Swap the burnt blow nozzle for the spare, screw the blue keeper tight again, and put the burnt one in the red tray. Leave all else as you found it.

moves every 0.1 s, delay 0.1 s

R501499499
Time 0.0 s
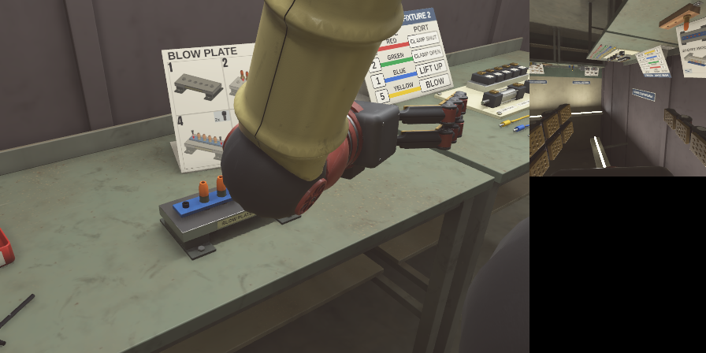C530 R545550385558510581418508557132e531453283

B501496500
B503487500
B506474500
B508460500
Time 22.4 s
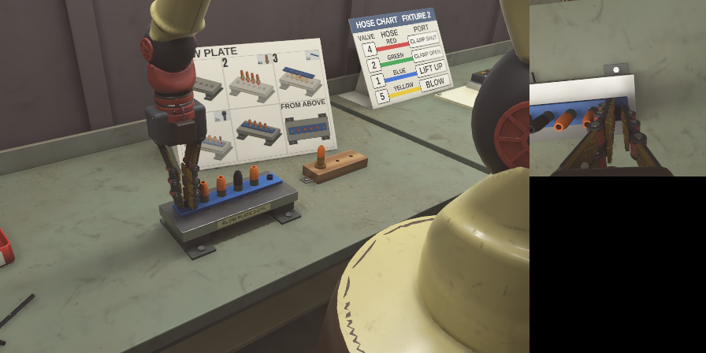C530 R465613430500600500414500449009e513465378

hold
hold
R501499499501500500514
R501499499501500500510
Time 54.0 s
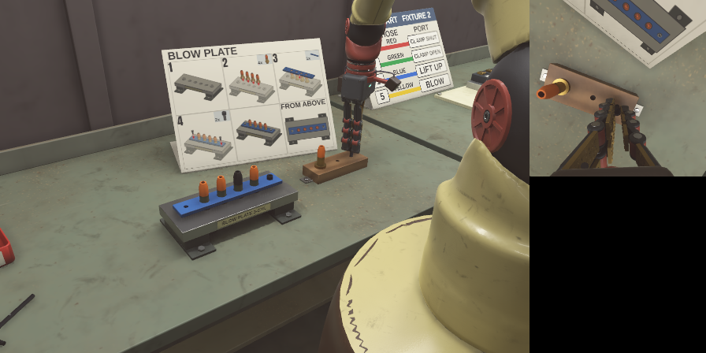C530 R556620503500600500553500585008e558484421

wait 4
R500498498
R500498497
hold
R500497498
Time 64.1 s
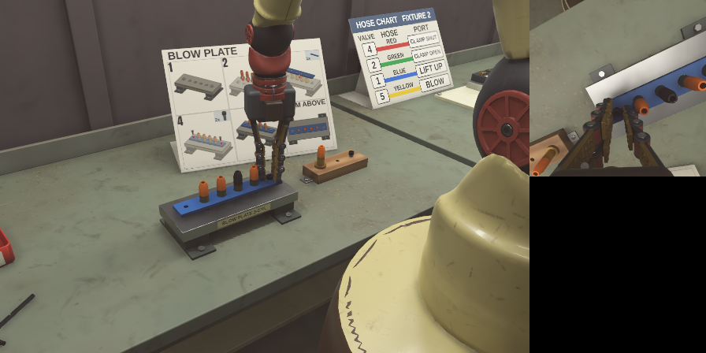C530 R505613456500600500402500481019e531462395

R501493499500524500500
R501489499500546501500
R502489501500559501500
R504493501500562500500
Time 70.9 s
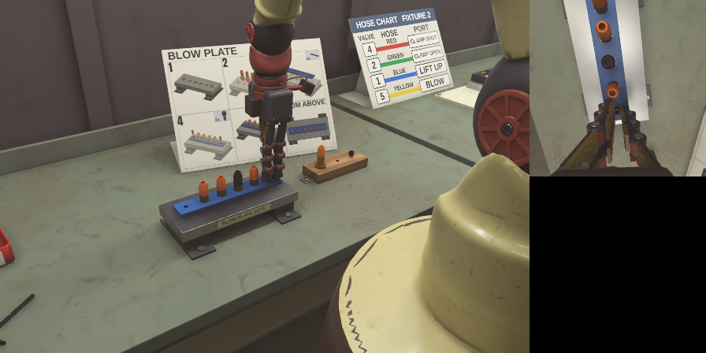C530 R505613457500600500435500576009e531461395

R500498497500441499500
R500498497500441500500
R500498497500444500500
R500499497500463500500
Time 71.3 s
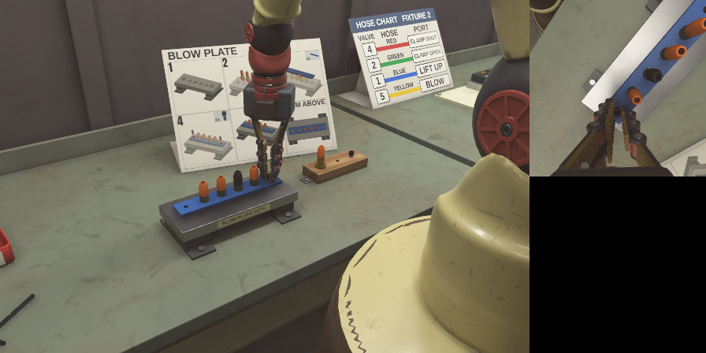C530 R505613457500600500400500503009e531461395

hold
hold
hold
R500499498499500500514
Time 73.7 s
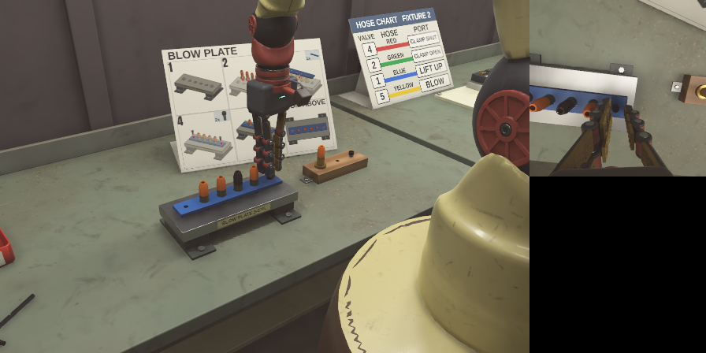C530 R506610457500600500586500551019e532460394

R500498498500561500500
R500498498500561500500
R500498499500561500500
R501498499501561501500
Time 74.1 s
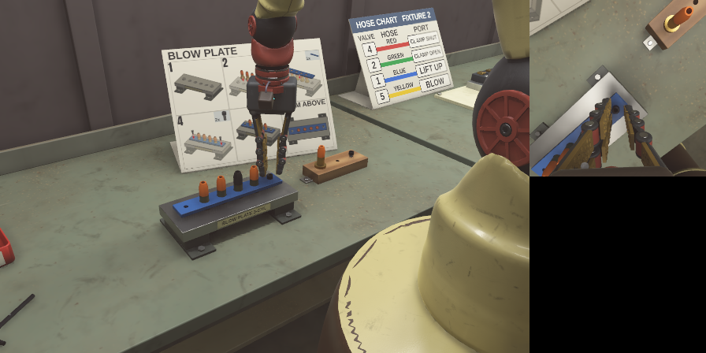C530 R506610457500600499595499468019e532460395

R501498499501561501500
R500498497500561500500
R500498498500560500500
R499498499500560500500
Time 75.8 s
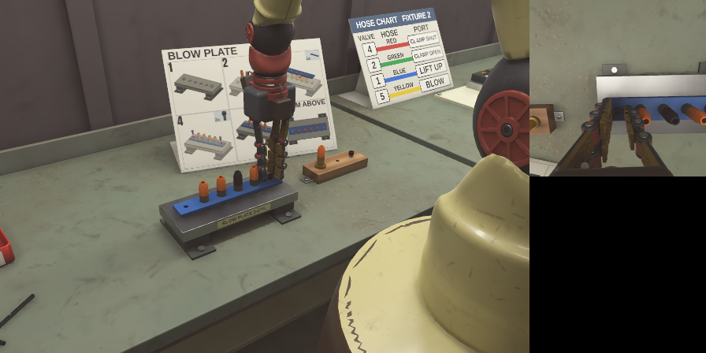C530 R505613456500600500418500443019e531461395

hold
hold
hold
hold
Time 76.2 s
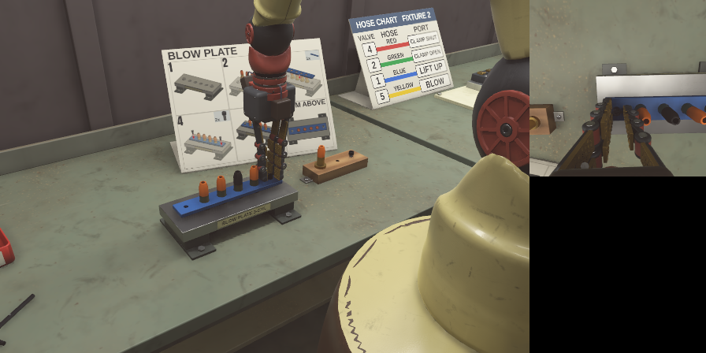C530 R505613456500600500418500443012e531461395

hold
hold
hold
hold
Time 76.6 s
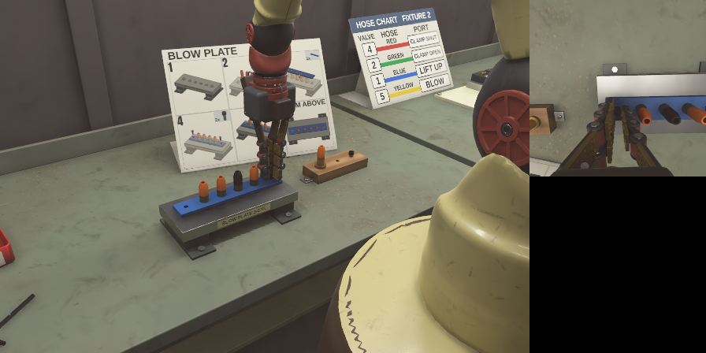C530 R505613456500600500418500443009e531461395

R500498498500496500500
R500498498500476500500
R500498498500455500500
R500498498500443500500
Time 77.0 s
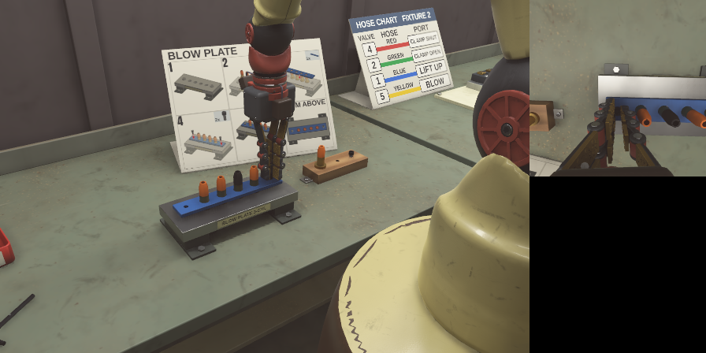C530 R505613456500600500432501427008e531461395

R500498498499441500500
R500498498499440500500
R500498498500440500500
R500498498500440500500
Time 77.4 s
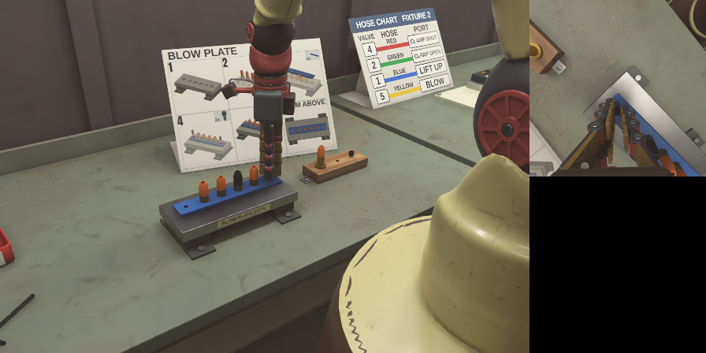C530 R505613456500600500507500400008e531461395

R500498498500440500500
R500498498500440500500
R500498498500440500500
R500498498500440499500
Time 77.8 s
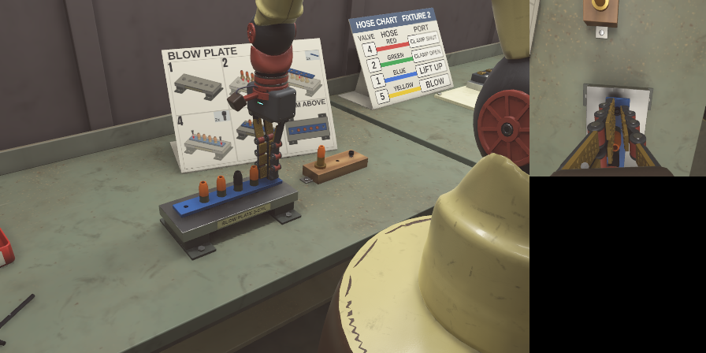C530 R505613456500600500579500439008e531461395

R500498498500440499500
R499498498500440499500
R499498498500440500500
R499498498499439500500
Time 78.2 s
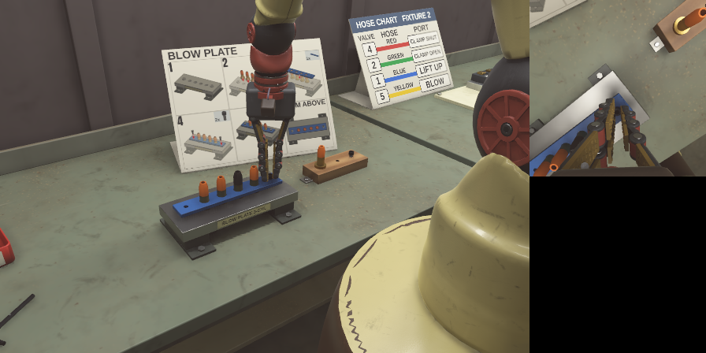C530 R506612457500600500598500517008e531461395

R499499498500439499500
R499499498500440499500
R499499498500440500500
R499499498499440500500
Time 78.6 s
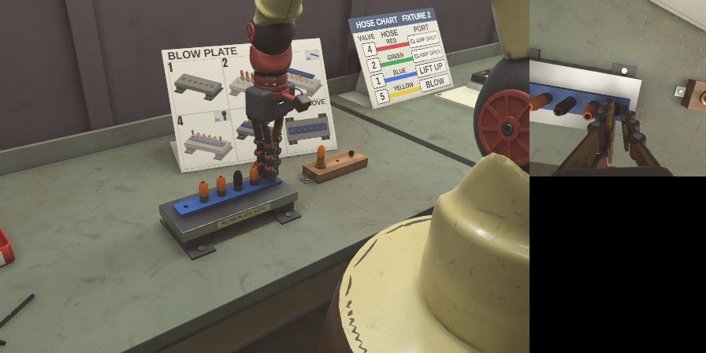C530 R505612457500600500553500585008e531461395

R499499498500440500500
R499499497500440500500
R499499497500440500500
R499499497500440499500
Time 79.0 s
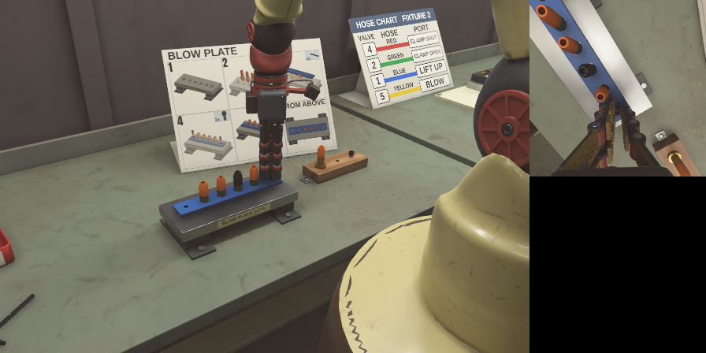C530 R505612457500600500472500596008e531461395

R500499497500440499500
R500499497500440500500
R500499497500440500500
R500499497500440500500
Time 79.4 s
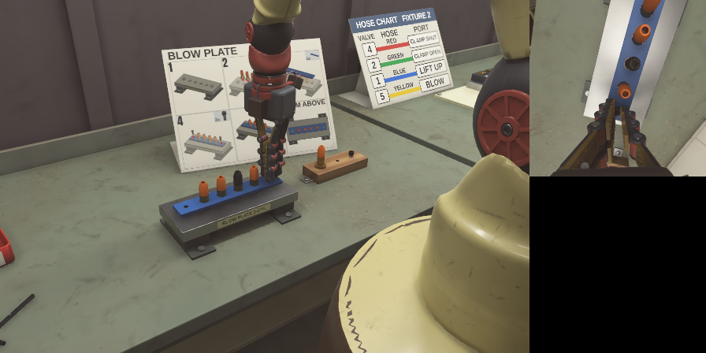C530 R505612457500600500410500544008e531461395

R500499497500444500500
R500499497500463500500
R500499498500484500500
hold
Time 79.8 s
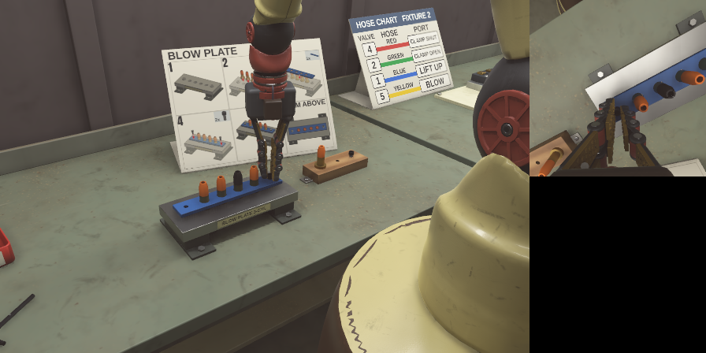C530 R505612457500600500402500482008e531461395

hold
R500499498500500500514
R500499498500500500511
hold
hold
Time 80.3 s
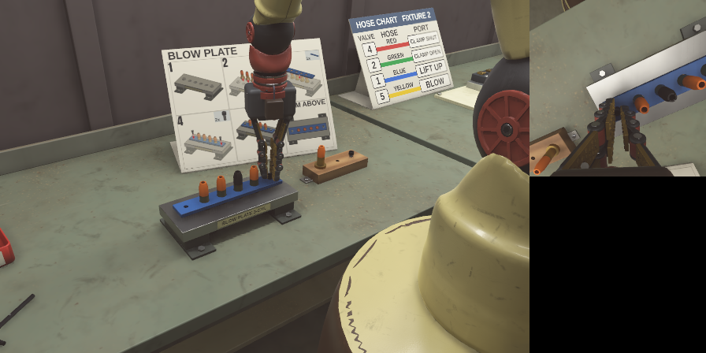C530 R505612456500600500402500481011e531461395

hold
hold
R501497499500504500500
R500493499500524500500
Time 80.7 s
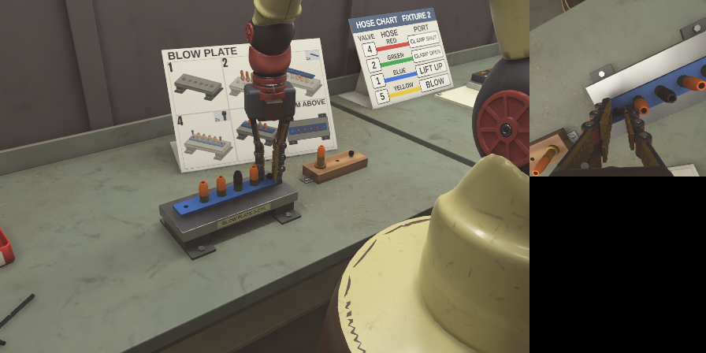C530 R505613456500600500402500481019e531461395

R500489499500546500500
R502489501500559500500
R504493501500562500500
R503497501500562501500
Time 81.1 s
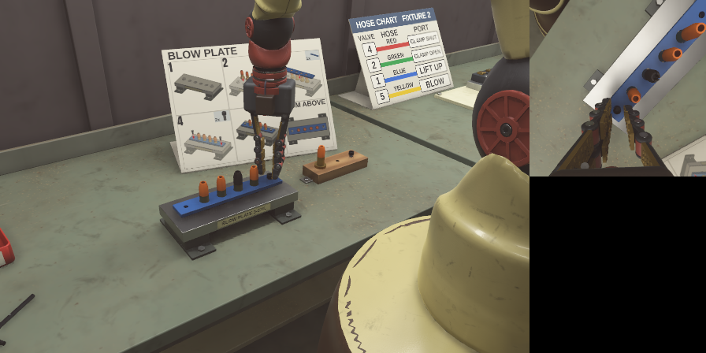C530 R505610457500600500410500544019e532459394

R502498500500561501500
R501498499500561500500
R501498499500561500500
R500498498500561500500
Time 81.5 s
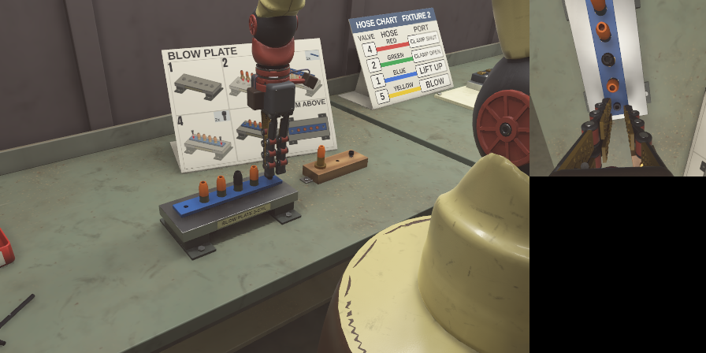C530 R506609457500600500475500597019e532459395

R501498498500561500500
R501498498500561500500
R501499499500561500500
R500499499500561500500
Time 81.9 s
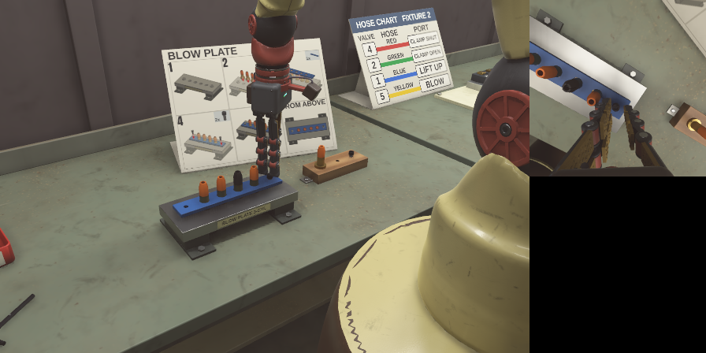C530 R506609457500600500557500582019e532459395

R500498499500561500500
R500498498500561500500
R501498498501560501500
R501498498501560501500
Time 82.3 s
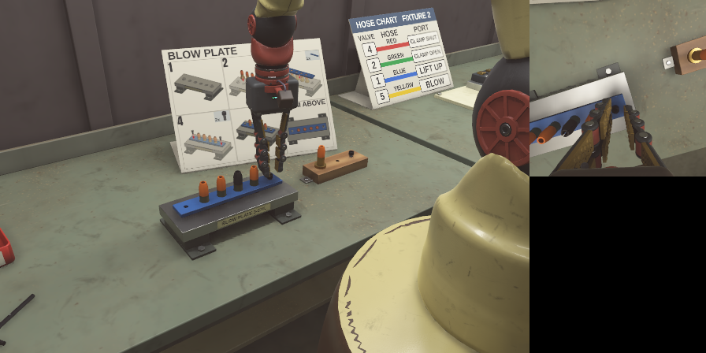C530 R506609457500600499599500511019e532459394

R501498498500561501500
R500498498500561500500
R500498498500561500500
R499498499500561500500
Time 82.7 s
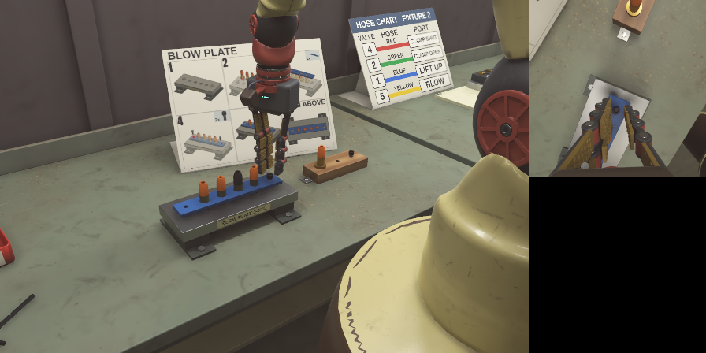C530 R506609457500600500573500432019e532459394

R500498499500561501500
R500498498500561501500
R500499498500561500500
R498500497500561500500
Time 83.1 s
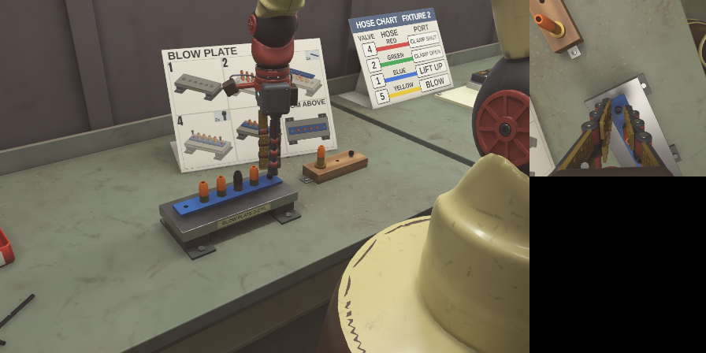C530 R506609457500600500496500400019e532459394

R497502497501560500500
R497505497501552500500
R499507498500541500500
R500504499500524501500
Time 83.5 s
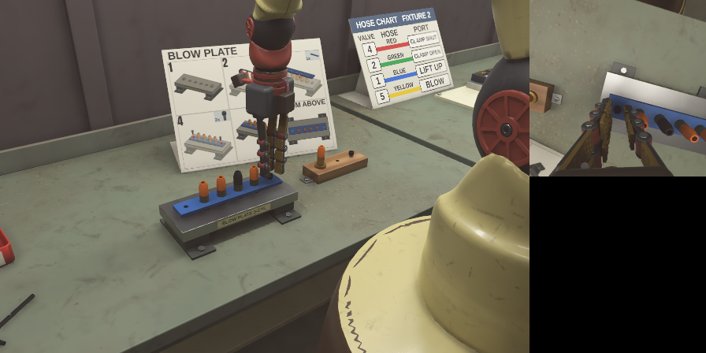C530 R505611456500600500427500431019e531461395

hold
hold
hold
R500499498500500500481
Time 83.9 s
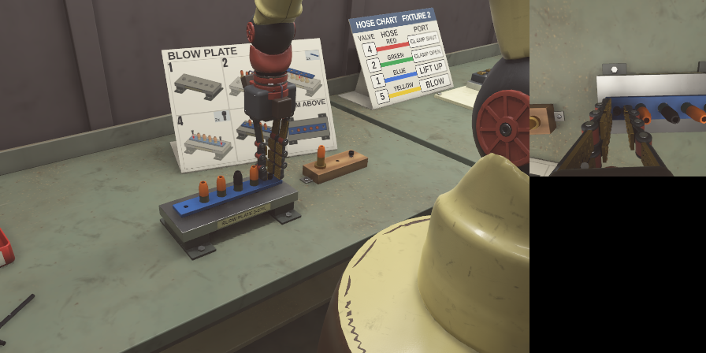C530 R505612456500600500418500443019e531461395

hold
hold
hold
hold
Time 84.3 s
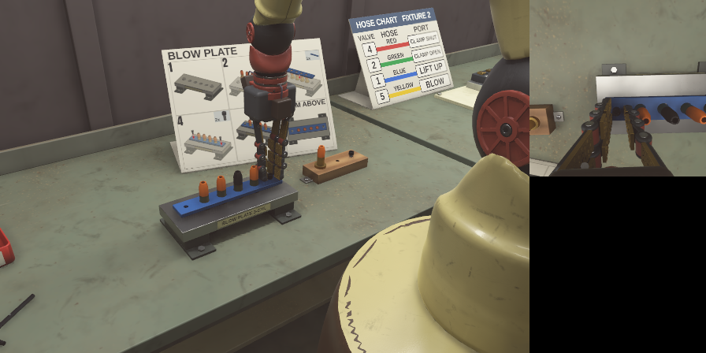C530 R505613456500600500418500443018e531461396

hold
hold
hold
hold
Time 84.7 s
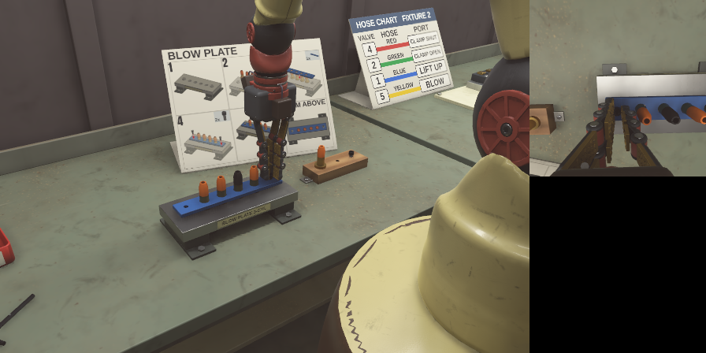C530 R505613456500600500418500443010e531461396

hold
R500498498500496500500
R500498498500476500500
R500497498500455500500
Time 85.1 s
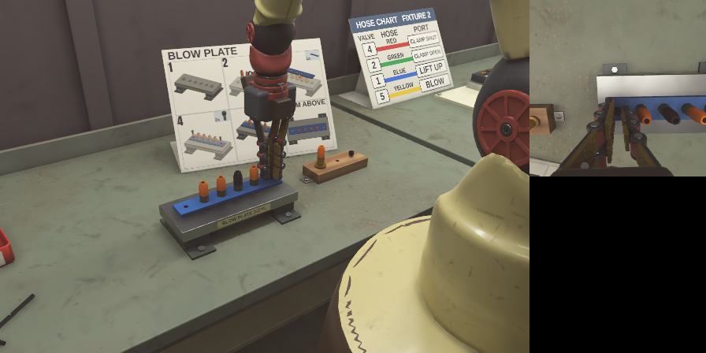C530 R505613456500600500421500439009e531461395

R500497498500443500500
R500497498500441499500
R500497498500440499500
R500497498500440500500
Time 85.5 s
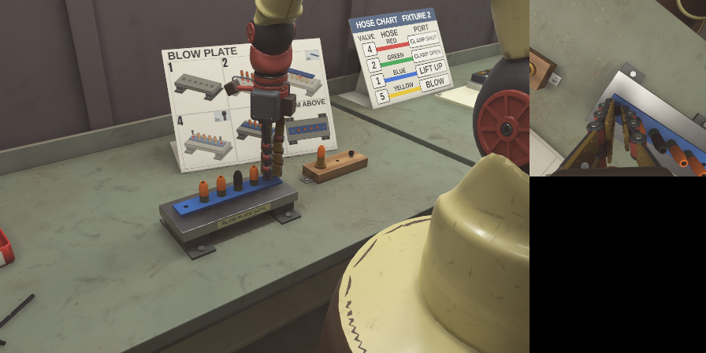C530 R505613456500600500487500401009e531461395

R500497498500440500500
R500497498500440500500
R500497499500440500500
R500497499500440500500
